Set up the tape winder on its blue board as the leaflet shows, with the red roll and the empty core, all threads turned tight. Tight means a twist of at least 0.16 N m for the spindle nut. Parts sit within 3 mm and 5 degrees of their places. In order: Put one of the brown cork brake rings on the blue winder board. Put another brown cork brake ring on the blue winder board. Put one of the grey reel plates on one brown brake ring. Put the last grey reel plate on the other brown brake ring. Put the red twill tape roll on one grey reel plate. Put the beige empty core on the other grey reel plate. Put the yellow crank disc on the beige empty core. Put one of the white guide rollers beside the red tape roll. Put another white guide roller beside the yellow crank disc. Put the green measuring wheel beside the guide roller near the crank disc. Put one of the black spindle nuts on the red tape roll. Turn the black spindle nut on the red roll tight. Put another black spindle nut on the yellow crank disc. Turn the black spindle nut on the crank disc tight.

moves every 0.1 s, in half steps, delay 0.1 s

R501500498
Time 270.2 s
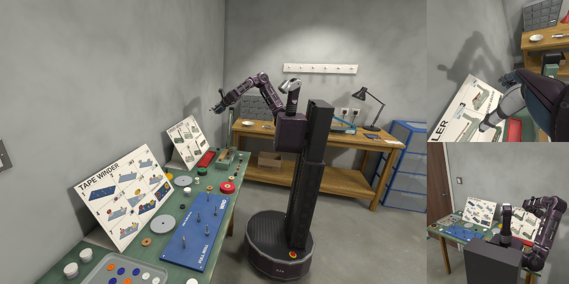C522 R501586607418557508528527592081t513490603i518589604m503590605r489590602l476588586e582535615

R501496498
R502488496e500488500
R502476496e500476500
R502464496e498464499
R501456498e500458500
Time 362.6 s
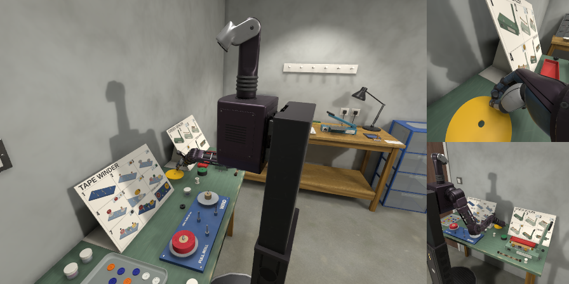C522 R451655523439579502503500600008t513529604i520548606m505550605r492533549l482534544e543619479

R559480401e571508447
R542482394e554508439
R530484397
R521486411500498500500r499501499
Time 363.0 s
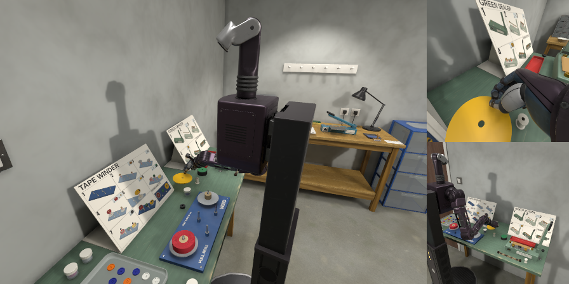C522 R464651505439579501501500600008t513529604i520548606m505550605r492534548l482535543e557621469

R515490430
R510494450
R505496469
hold
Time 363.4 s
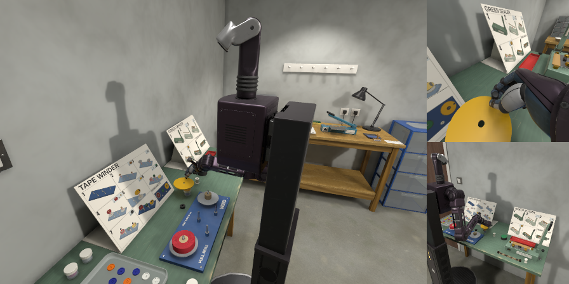C522 R467649490439579500500500600008t513529604i520548606m505550605r491535547l482535543e561622459

hold
hold
hold
hold
B495497491
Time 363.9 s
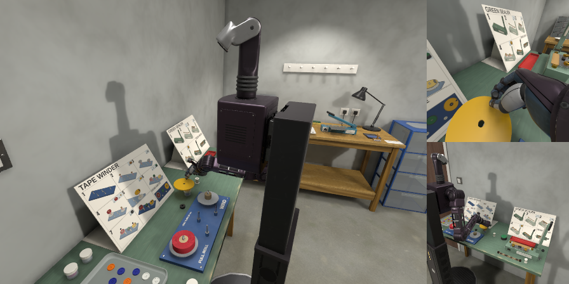C522 R468649489439579500500500600008t513529604i520548606m505550605r491535547l482535543e562622458

B486491475
B477485459
R509496500499500502500 B473482451
B474483454
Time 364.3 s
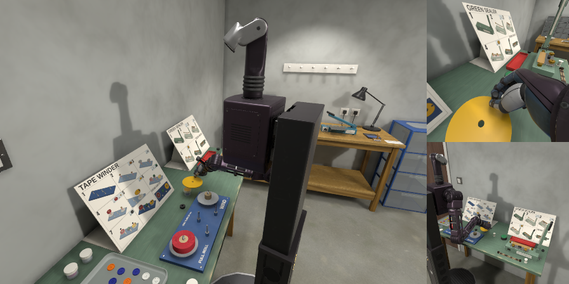C522 R483649496439579506509500600008t513529604i520548606m505550605r491535547l482535543e572622457

B482488468
B492495486
hold
hold
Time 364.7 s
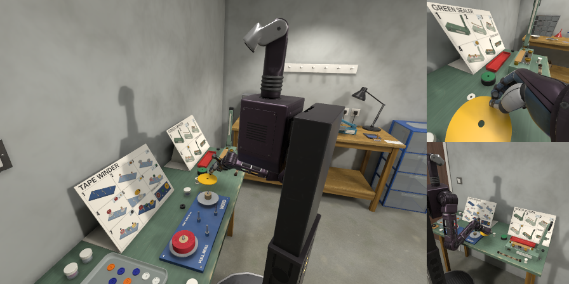C522 R499648500439578510517500599008t513529604i520548606m505550605r491535547l482535543e586622454

hold
hold
hold
R499500497
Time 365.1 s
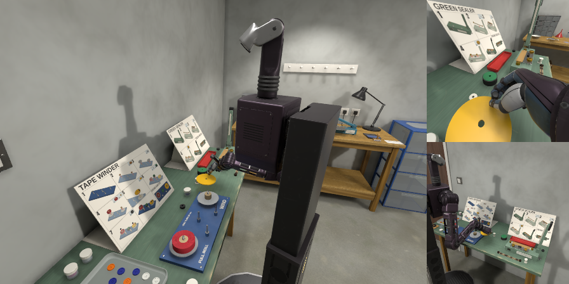C522 R498648501439579510517500599008t513529604i520548606m505550605r491535547l482535543e586622454

hold
hold
hold
R500498496
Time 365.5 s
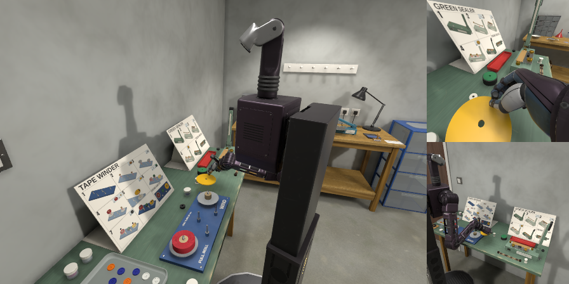C522 R498649500439579510517500599008t513529604i520548606m505550605r491535547l482535543e586622454

R501494483
R502488466499498497500
R503482446
R504476429500498496500
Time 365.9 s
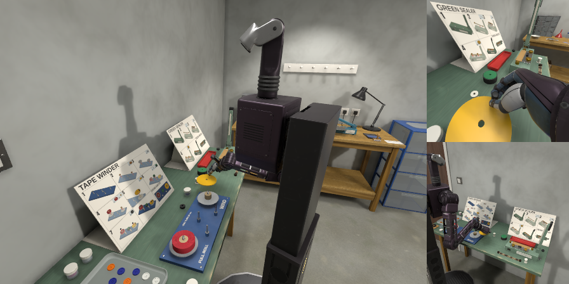C522 R499647496440579510516500599008t513529604i520548606m505550605r491535547l482535543e586622452

R507472417500498496500
R507470413498498495500e506494448
R505480421497498497500
R503494435499498497500
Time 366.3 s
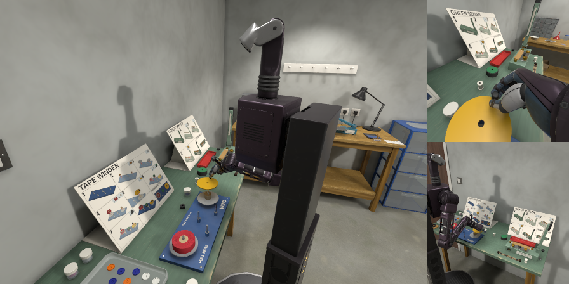C522 R500641478442581508515501599008t513529604i520548606m505550605r491535547l482535543e588621440

R501512459499498497500
R500522480
R499520493
hold
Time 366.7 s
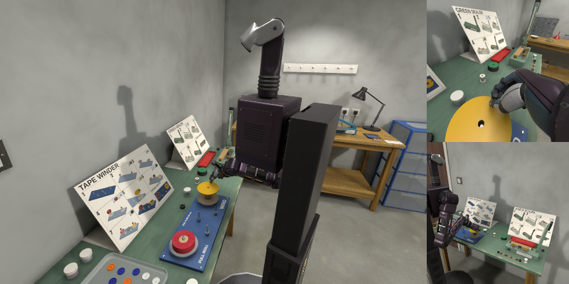C522 R501644473443582507514501599008t513529604i520548606m505550605r491535547l482535543e589620436

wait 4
R497500501
hold
R497500501
hold
hold
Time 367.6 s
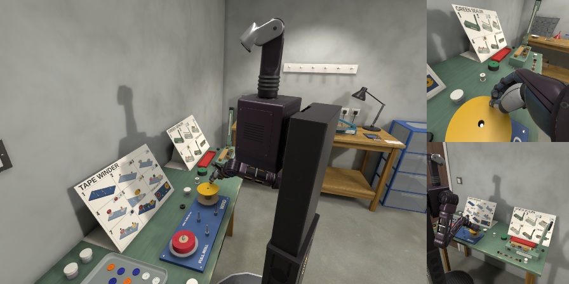C522 R501644473443582507514501599008t513529604i520548606m505550605r491535547l482535543e589620436

R498502499
R500508500
R500512500
R500512500
R498512499
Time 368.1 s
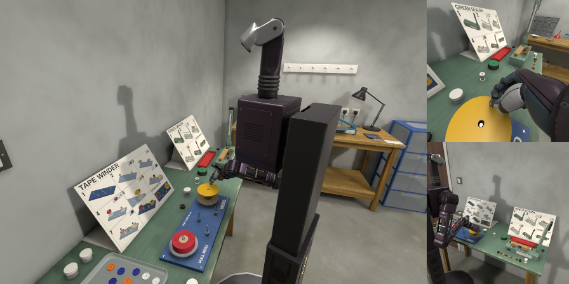C522 R501646473443582507514501599008t513529604i520548606m505550605r491535547l482535543e589620436

R498512499
R498512499
hold
hold
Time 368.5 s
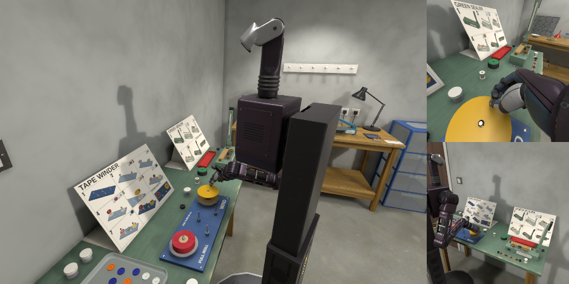C522 R501648473443582507514501599008t513529604i520548606m505550605r491535547l482535543e589619436

R498500499
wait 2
R498508499
R498514499
R498514499
R498510499
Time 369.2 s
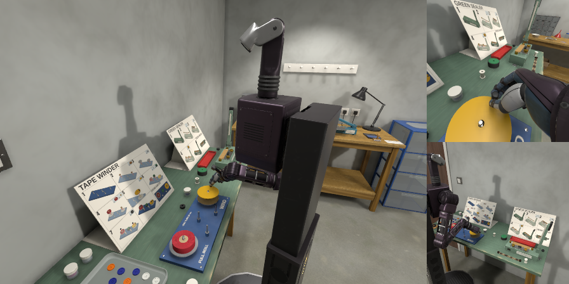C522 R501650473443582507514501599008t513529604i520548606m505550605r491535547l482535543e590619436

R498506499
hold
hold
hold
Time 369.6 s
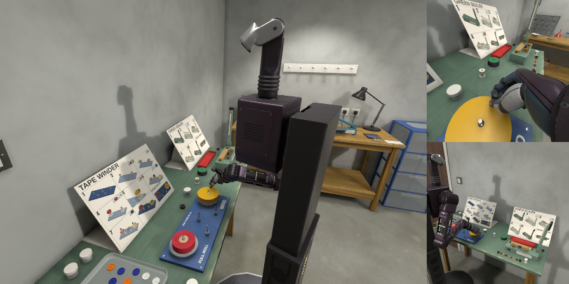C522 R501651473443582507514501599008t513529604i520549606m505550605r491535547l482535543e590619436

Rt501509497i499495498m500495498
Rt499500500i500499500m500499500
Rt500498500i500502500m500502500
Rt500496500i500504500m500504500
Rt500491499i500512499m500511499r500500501l500500501
Rt500489500i500513500m500512500l500499503
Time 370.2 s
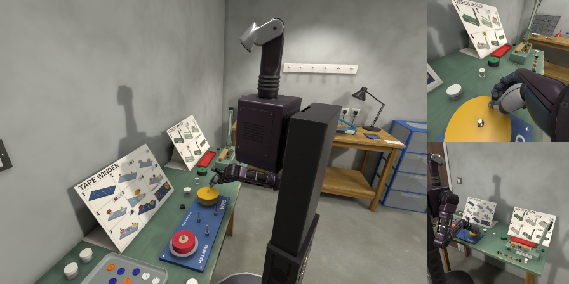C522 R501651473443582507514501599013t513526605i520551606m505552605r491535547l482535543e590619436

Rt500493500i500509500m500507500r500499505
Ri500503500r500499504l501499504
Rl500500503
Rr500500502
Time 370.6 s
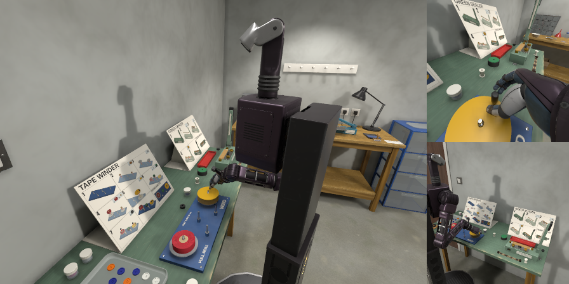C522 R501651473443582507514501599033t512517604i520562605m505562605r491534551l482534546e590619436

R497494501500498500500l500500501
R497482501r500500502l500500501e501502512
R496468505500494500500
R494454513500490500500r500500502
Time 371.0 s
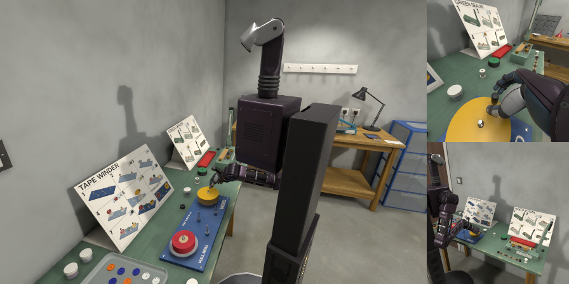C522 R501650473443582507513501599033t512517604i520562605m505562605r491534553l482533549e590620437

R486460535500482500500l501500501
R475482563502474501500e495508573
R466510583501470503500e495504583
R465530590501472503500l500499500
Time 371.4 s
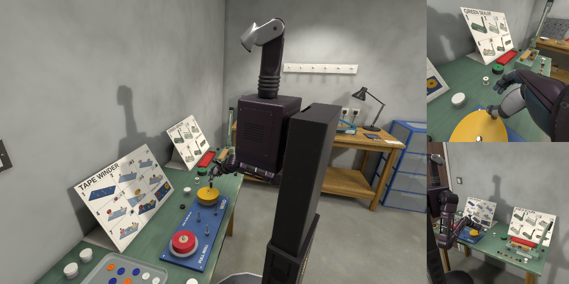C522 R498643480442582500502501600033t512517604i520562605m505562605r491534555l482534550e589621446

R468540589499474502500
R468546589499474502500
R470542583499474502500
R473536573501478503500
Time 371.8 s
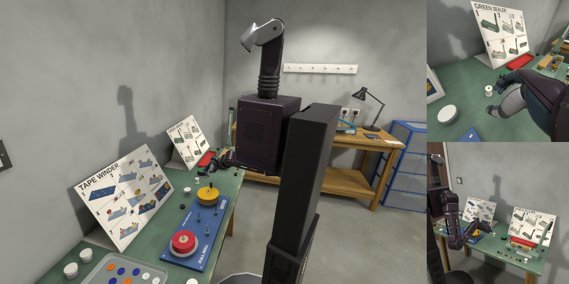C522 R492650497442581489482501598033t512517604i520562605m505562605r491534555l482533550e588619465

R480528559501484503500
R484522543500488500500
R490514526500492500500
hold
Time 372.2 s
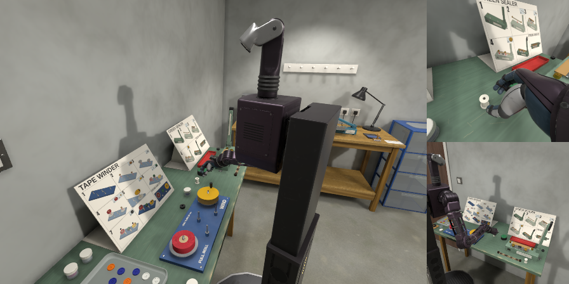C522 R488656509443580482470500595033t512517604i520562605m505562605r491534555l482533550e585616478

R499502502
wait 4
R499500497
hold
hold
R499500497
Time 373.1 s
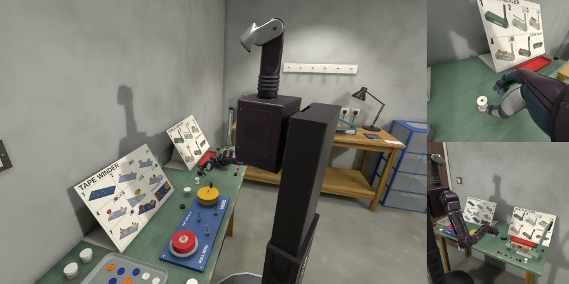C522 R487657511443580481469500595033t512517604i520562605m505562605r491534555l482533550e585616480

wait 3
Rt500497501i500504501m500497498
Rt500489502i498513502m499486489
Rt500480500i496521500m499476473
Rt500477498i495522498m500480465
Ri495514497m501490470
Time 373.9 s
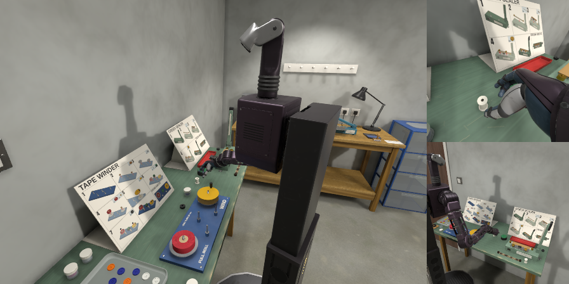C522 R487657511443580481469500595045t512503606i517579607m504542586r491534555l482533550e585616480

Rm501498487
Rm500499495
Rm500500497
R498502499t500508501i499495501
R491510496t500515501i499488501
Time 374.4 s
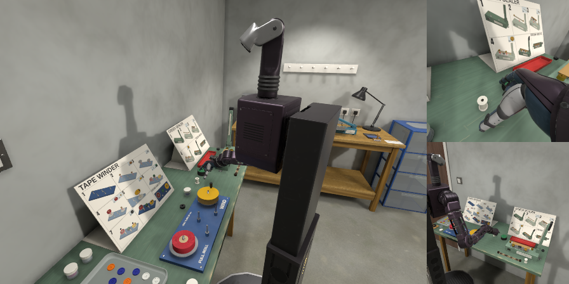C522 R487657511443580481469500595060t512490603i513588604m505537563r491534555l482533550e585616480

R484520492t500514501i499488501
R480524491t500511500i500488500
R480526491t500511500i500488500e480508495
R480526491t500506500i500489500
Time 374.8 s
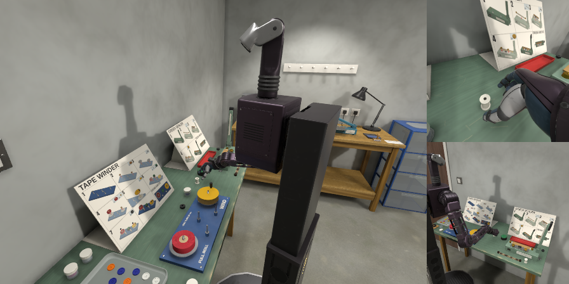C522 R485660510443580481469500595038t512505605i512575605m505537562r491534555l482533550e582617478

R480526491t500504500i500495500
R482522492t500502500i500497500
R485518493t500502500
R491510496t500499500
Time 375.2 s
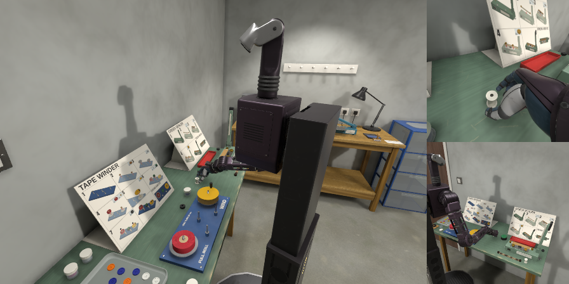C522 R481666509443580481469500595026t512512605i512565605m505537562r491534555l482533550e578619477

Rt501504499i501493499
Rt500501500i500499500
Rt501508499i501493499m500500499
Rt500501500i500503500m500500501
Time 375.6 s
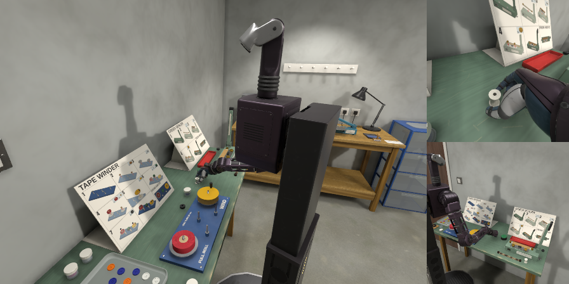C522 R480667508443580481469500595022t513515604i513561605m505537562r491534555l482533550e576619476

Rt500504500i500496500m500500501
Rt500503500m500500501
Rt500504500
Rt500504500i500496500
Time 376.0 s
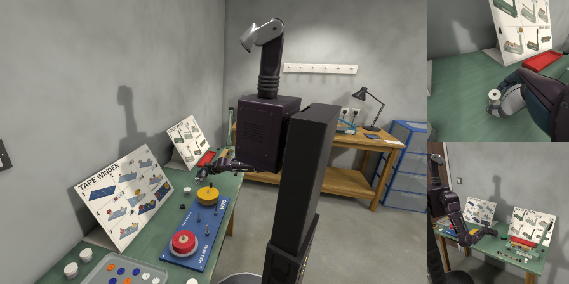C522 R480667508443580481469500595017t513519604i513559605m505537563r491534555l482533550e576619476

Rt500504500i500496500
Rt500504500i500496500
Rt500504500i500496500
Ri500496500
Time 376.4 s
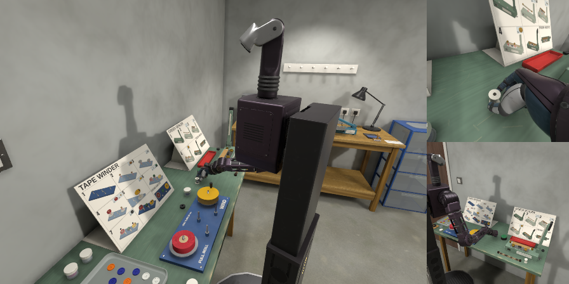C522 R480667508443580481469500595010t513523604i513555605m505537563r491534555l482533550e576619476

Rt499504500i500495500
Rt500503499i500497499m500500499
Rt500508497i501492497m500500498r500500499l501500499
Rt501514496i502487495m500500497r500500497l501500498
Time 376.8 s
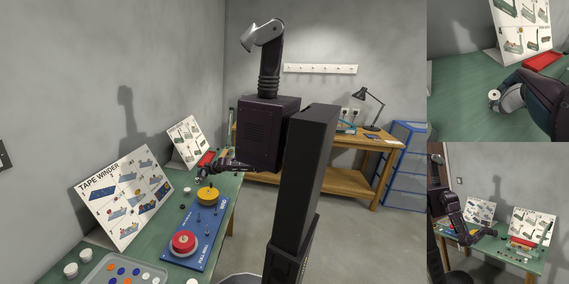C522 R480667508443580481469500595007t513525605i513552606m505537563r491534555l482533550e576619476

R499494497t501514495i502487495
R499482497500498500500t501514496m500500497l501500498
R501464494500496500500i502487495r500500498l501500498
R500446487502492501500m500500497r500500498
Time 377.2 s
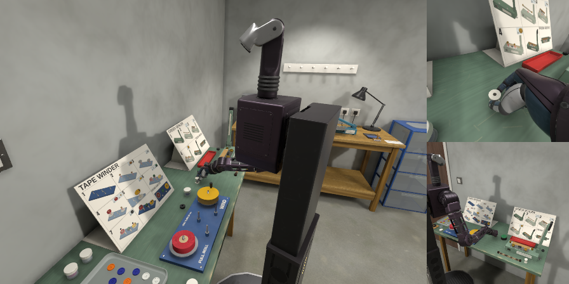C522 R480666508443580481468500595005t513526604i513551605m505537560r492534553l483533548e577619476

R500440462500488500500r500500498l500500498
R498442433500484500500
R500454405500480500500m500500497r500500498l500500498
R500470390500478500500e516504479
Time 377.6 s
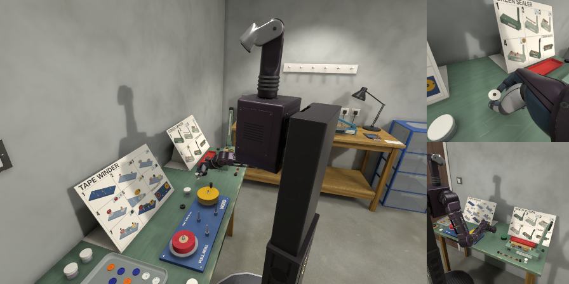C522 R480655501445580477462500592005t513526604i513551605m505537557r492534550l482533545e580618478

R501482384500478500500e513506473
R499488383499478502500i502487496m500501498r500501498l500501499e509510467
R501488384499478502500e507510461
R506488382498478499500e508510459
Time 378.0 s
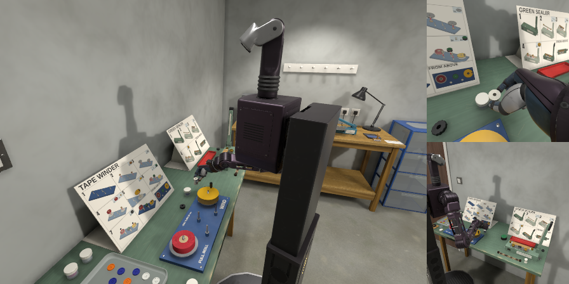C522 R480650479448580470449499586005t513526604i513551605m506537554r492534549l482533544e583619472

R512486382500478500500e510508458
R518488385500478500500e515506458
R524488386500478500500e519502458
R529488388500478500500
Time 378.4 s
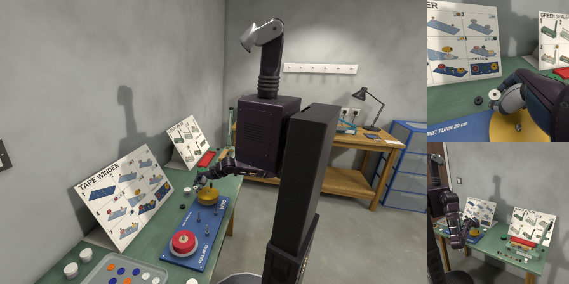C522 R483647456453580462436499577006t513526604i513551605m506538553r492534548l482534543e585621464

R533488390500478500500
R535488391498478499500
R535490391498480499500
R536490389500478500500e523494455
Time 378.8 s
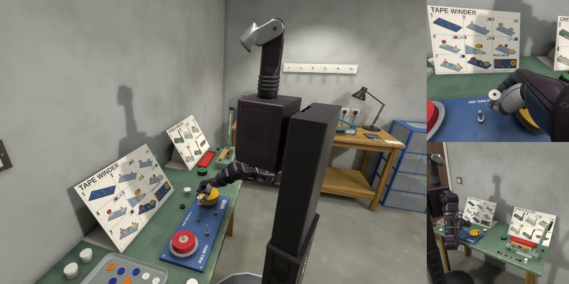C522 R489645433460580456426499567006t513526604i513551605m506538553r492534548l482534543e590620454

R534494397500480500500e519494463
R530500410500482500500
R520512437498486499500
R510526465498490499500
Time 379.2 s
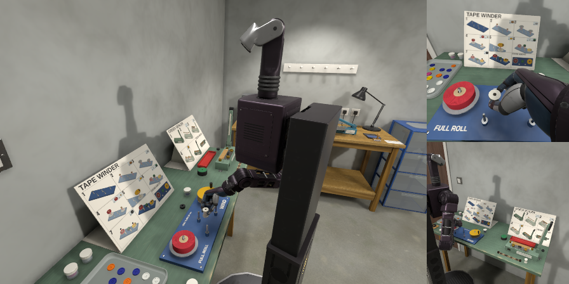C522 R497644413466580451418499557006t513526604i513551605m506538553r492534548l482534543e594619446

R502528486
hold
hold
hold
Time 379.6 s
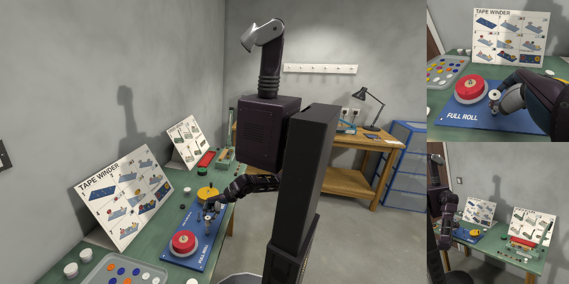C522 R498648408468580449415500553006t513526604i513551605m506538553r492534548l482534543e594619445

Rt502514496r500501499l500501500
hold
R497500501
hold
hold
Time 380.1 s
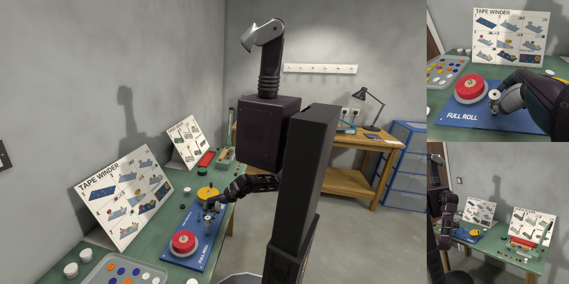C522 R498648408468580449415500553005t513527604i513551605m506538553r492535547l482535543e594619445

R497504501
R497508503
R495510502
R495512502
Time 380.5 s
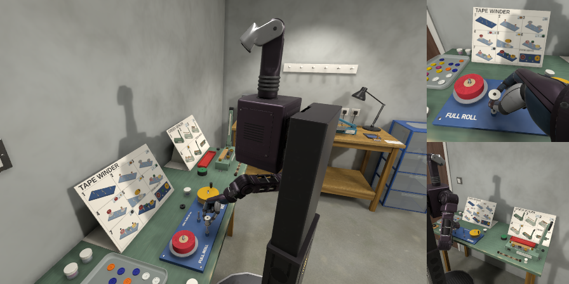C522 R498649409468580449415500553005t513527604i513551605m506538553r492535547l482535543e594619445

R497512501
R500514500
R498512499
hold
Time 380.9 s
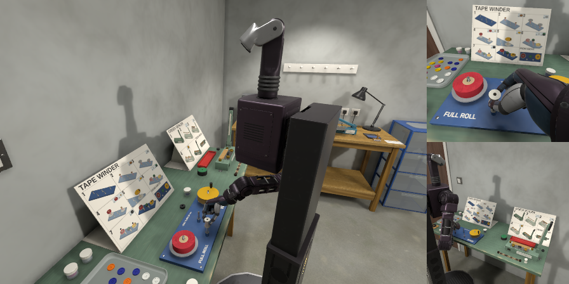C522 R498651409468580449415500553005t513527604i513551605m506538553r492535547l482535543e594619445

hold
hold
R498508499
R498518499
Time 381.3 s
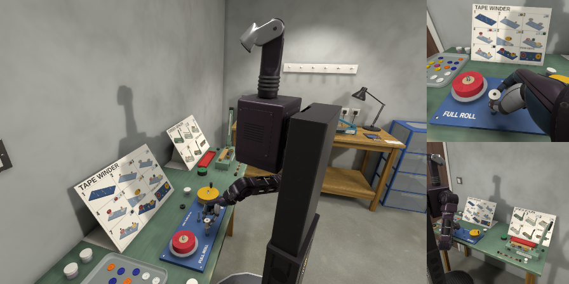C522 R498652409468580449415500553005t513527604i513551605m506538553r492535547l482535543e594619445

R500528500
R500534500
R499528497
R498518499
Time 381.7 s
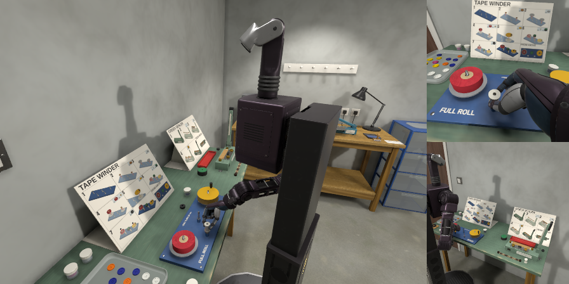C522 R498657409468580449415500553005t514527604i513551605m506538553r492535547l482535543e594619445

hold
hold
hold
Rt500507498i501493498
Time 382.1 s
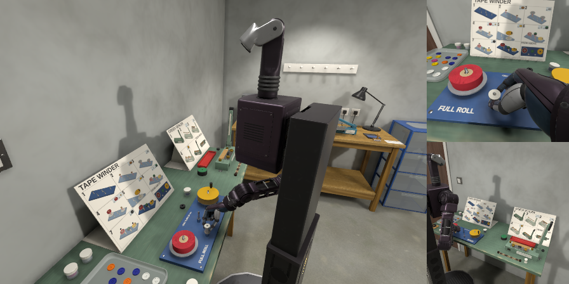C522 R498659409468580449415500553005t514527604i513551605m506538553r492535547l482535543e594619445

Rt499500500i500499500
Rt500498500i500502500
Rt500496500i500504500
Rt500490500i500511500m500500502r500500501l500500501
R498502499t500490500i500511500m500499505r500499505l500499503
